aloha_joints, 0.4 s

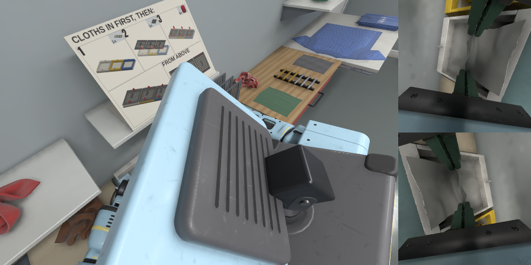R joints 106 16 -101 87 44 -57 0, 628 1 69, 62 21 -76, 78 -10 61, 4. L joints 99 31 -89 92 49 -56 -29, 638 96 71, 58 -23 -79, -79 10 -61, 3. Torso joints 434. Base. Camera 130 160 821, 44 -48 -76, -80 -59 -9
[1.725, 0.539, -1.551, 1.600, 0.851, -0.981, -0.504, 0.03, 1.849, 0.284, -1.756, 1.516, 0.775, -0.992, -0.003, 0.03, 0.434, 0.000, 0.000, 0.000]

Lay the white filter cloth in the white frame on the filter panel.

[1.731, 0.457, -1.545, 1.411, 0.983, -0.954, -0.641, 0.01, 1.844, 0.244, -1.757, 1.351, 0.914, -0.910, -0.140, 0.00, 0.434, 0.000, 0.000, 0.000]
